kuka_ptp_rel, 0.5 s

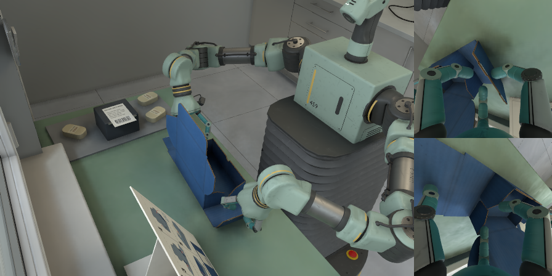R joints 69 51 -56 108 -114 101 119, 481 -176 58, 6 50 -86, 9 86 51, 98, tips 0 -91 143, 32 21 140, -34 23 141. L joints 74 42 -65 98 -110 101 108, 499 131 48, -5 -50 -86, 8 86 -51, 36, tips 0 24 133, 23 -14 133, -23 -13 133. Torso joints 180. Base. Camera 955 639 839, -43 -65 -63, -85 52 4

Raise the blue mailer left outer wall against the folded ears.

R: PTP_REL {A1 0.01, A2 0.05, A3 0.04, A4 0.26, A5 -0.04, A6 -0.01, A7 0.21}
R: GRIP(102.0)
L: PTP_REL {A1 0.17, A2 0.05, A3 -0.25, A4 0.31, A5 -0.35, A6 0.38, A7 0.21}
L: GRIP(38.5)
L: SET_thumb({thumb_x 0.0, thumb_y -3.7, thumb_z -3.8})
